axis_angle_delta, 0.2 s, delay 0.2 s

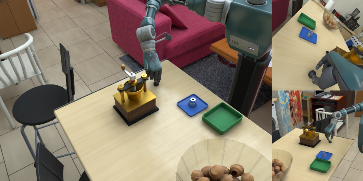R 388 -234 39, -1 0 -100, 46 89 0, 9, tips 16 30 123, 16 64 124, 7 44 72, -10 40 64, -21 40 57. Camera 1013 424 796, -45 -59 -67, -76 65 -7

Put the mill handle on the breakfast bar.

position: 0.0 0.0 0.8; rotation: -0.15 0.85 0.50 0.2; gripper: 2.2; thumb: -0.1 -0.9 0.2; index: -0.1 0.9 0.1; middle: 0.0 0.0 0.3; ring: 0.0 0.0 0.3; little: 0.0 -0.1 0.3
